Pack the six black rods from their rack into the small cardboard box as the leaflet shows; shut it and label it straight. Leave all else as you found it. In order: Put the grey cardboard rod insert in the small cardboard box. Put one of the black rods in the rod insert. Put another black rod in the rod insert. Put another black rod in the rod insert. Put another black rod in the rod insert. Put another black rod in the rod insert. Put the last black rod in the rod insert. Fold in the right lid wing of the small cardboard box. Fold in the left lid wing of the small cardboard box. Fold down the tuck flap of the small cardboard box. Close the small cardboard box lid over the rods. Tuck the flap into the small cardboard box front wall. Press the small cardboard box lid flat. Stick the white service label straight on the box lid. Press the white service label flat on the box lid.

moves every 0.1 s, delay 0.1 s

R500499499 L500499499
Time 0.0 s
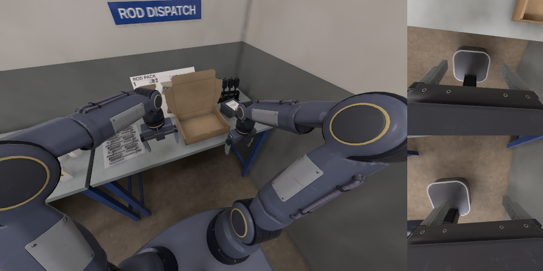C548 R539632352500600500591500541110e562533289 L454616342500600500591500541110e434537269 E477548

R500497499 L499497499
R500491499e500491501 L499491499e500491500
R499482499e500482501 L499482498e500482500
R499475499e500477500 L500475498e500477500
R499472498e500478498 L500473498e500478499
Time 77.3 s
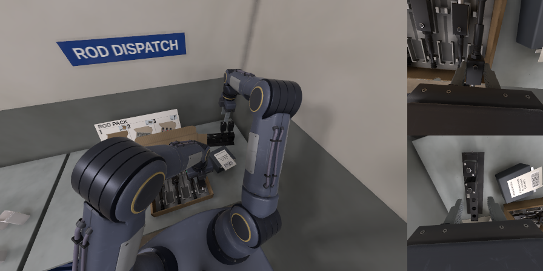C548 R526625402496600503516503401050e540544323 L493659323500600500595500532034e471543273 E477548

R501522505498503498500
R501511500500501499500
L500499498
hold
hold
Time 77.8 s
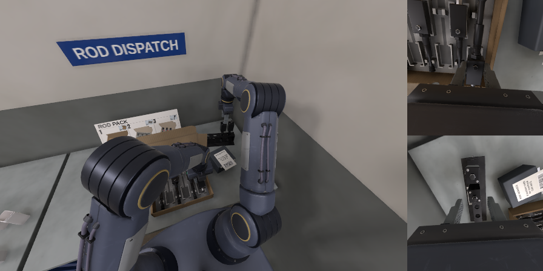C548 R527632404500600500511500401050e536549330 L493661324500600500595500532034e472545275 E477548

hold
hold
L500498499
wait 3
R499508499500499500500 L499510499499500500500
R499517499 L498520499
R499520499500499500500 L498523499
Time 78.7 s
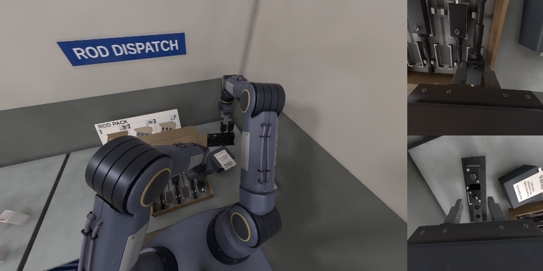C548 R527634404500600500512500401050e536550330 L493664324500600499595500532034e472545276 E477548

R500516499 L499518499
R500514498 L499514498
R500513498 L499513498500499500500
R499513499 L499513499
R499512499 L500512499
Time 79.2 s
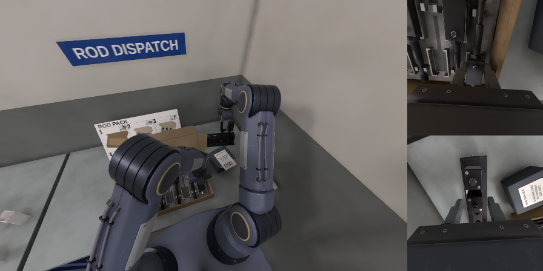C548 R527643404500600500513500401050e535552332 L493673324500600499595500533034e474550281 E477548

R499508499 L500508499
hold
hold
R500498498500500500460
R500498498500500500460
R500499499500500500460
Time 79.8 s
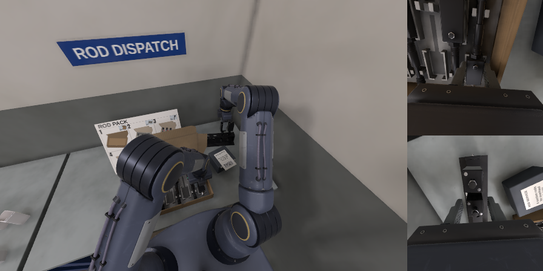C548 R527646404500600500513500401050e535553334 L493675324500600499595500533034e476552283 E477548

R499499499
R499499499500500500460
hold
R499496499
R499485499
R500472499
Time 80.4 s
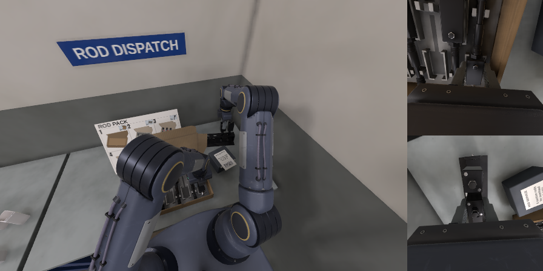C548 R527646404500600500513500401030e535553334 L493675324500600499595500533034e475552283 E477548

R500465499
R500467498
R500478499
R500491499
R499498499
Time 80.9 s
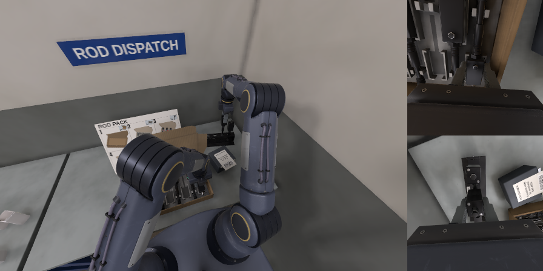C548 R527632404500600500513500401030e536549330 L493675324500600499595500533034e475553283 E477548

hold
R499496498 L499501498500500500510
R499484495501498501500 L499501498500500500506
R499472490501496502500
R498472477502492504500
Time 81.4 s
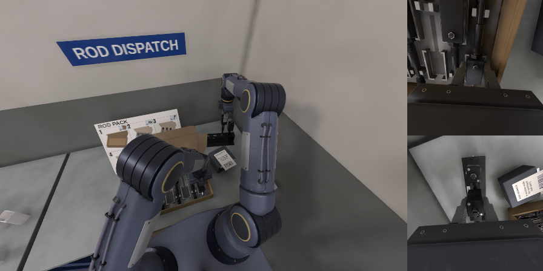C548 R527630404499600500514500401030e536549329 L493675324500600499595500533037e476552282 E477548

R497482466503488507500
R496488462504486508500
R496490463504486507500
R496491465503487506500
R497491465503487507500 L499496500
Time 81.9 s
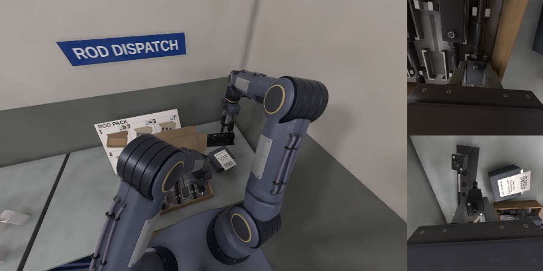C548 R526621389488599505533508406030e546538313 L493676324500600499595500533040e475553283 E477548

R498490464503487507500 L500483499
R498490463503487507500 L500468498500500499511
R497490464503487507500 L497459493500498498500
R496490464503487507500 L493459487500496498500
R495490465503487507500 L491465481500493497500
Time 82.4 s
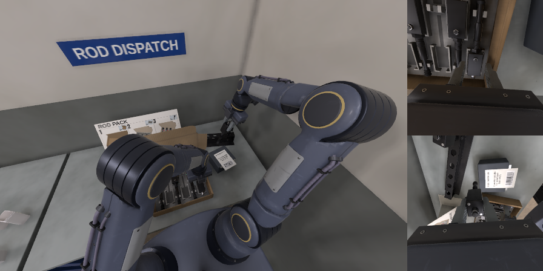C548 R525617372475597506552519416030e557534296 L493665323502600499594499534040e471546277 E477548

R493490467504487508500 L490470478500491496500
R491489468505487509500 L489472477499490495500
R489489470506488510500 L490472479499489494500
R486489473507488510500 L490470483498489494500
R484490476507489511500 L490469487496489494500
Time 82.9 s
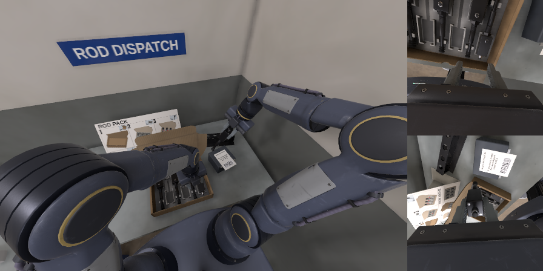C548 R522612355459591506565534432030e565533280 L488649313509600500587492548051e460535263 E477548

R482490479508489512500 L490468492495489495500
R480489481508489513500 L489466497494488495500e482493482
R478489483509490513500 L490466501494488495500
R477489485509490513500 L490466504493488495500
R477489485509491513500 L490466507492489495500
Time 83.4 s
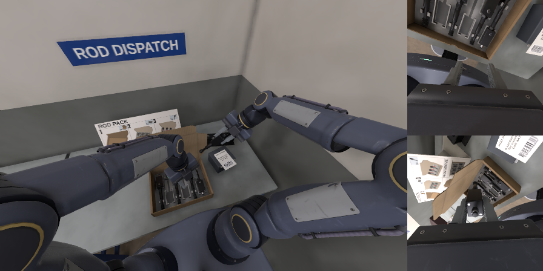C548 R512607345440579508567556451030e570535270 L483632310520598495575488566051e449530253 E477548

R477489485509491513500 L491467510492489495500
R478489484509491513500 L492468513492489495500
R481490485508491512500 L494468514492489495500
R489493490505494507500 L495469516491489496500
R495496495 L498470518490488495500
